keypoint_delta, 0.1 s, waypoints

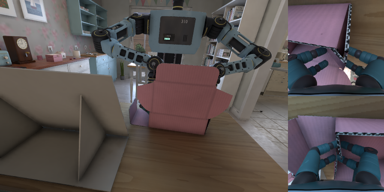R 49 299 516, -3 98 -21, 99 0 -12, 0, tips 18 3 124, 19 15 119, -19 7 117, -19 -7 116. L 246 277 469, -36 78 -52, 93 23 -29, 37, tips 19 27 111, 19 -26 110, -19 -26 110, -19 28 112. Base. Camera 323, 2 38 92, 100 -5 0

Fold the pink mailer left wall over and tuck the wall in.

R499500498502501501502500501t500518485i500485493m500491494r500509495 L500501499496499501504502497t500500500i500499500m500499501r500499499 B500500500
